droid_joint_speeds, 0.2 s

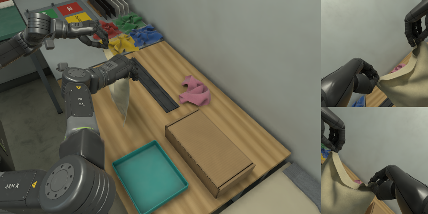R joints 130 42 -108 124 46 -57 86, 506 -68 289, 51 17 -85, 80 27 53, 0, tips 17 49 121, 27 55 126, 4 52 125, -13 48 122, -28 50 110. L joints 75 42 -42 126 42 -83 46, 506 120 290, 51 -16 -85, -80 26 -53, 0, tips 16 -50 120, 23 -55 124, 4 -52 123, -12 -51 122, -27 -53 110. Torso joints 258. Base. Camera 262 -646 841, 36 55 -76, 84 -54 0

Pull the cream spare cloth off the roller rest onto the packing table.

[0.03, 0.07, 0.01, 0.08, 0.00, -0.02, 0.01, 1.00, 0.000, 0.000, 0.000, 0.000, 0.000, 0.000, 0.000, 0.000, 0.000, 0.000, 0.000, 0.000, 0.000, 0.000, 0.000, 0.04, -0.03, -0.01, 0.06, -0.01, -0.08, 0.04, 1.00, 0.000, 0.000, 0.000, 0.000, 0.000, 0.000, 0.000, 0.000, 0.000, 0.000, 0.000, 0.000, 0.000, 0.000, 0.000, 0.000, 0.008, 0.005, 0.00]
